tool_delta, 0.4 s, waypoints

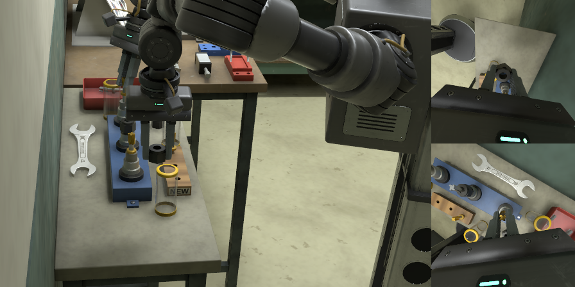R -164 645 1448, -22 94 -27, -78 0 63, 13. L -62 609 1070, 0 100 0, -99 0 -12, 29. Base. Camera 786, 3 48 88, 100 -7 0

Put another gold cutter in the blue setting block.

R494500517501499500521 L500500500500500500471 B501500500
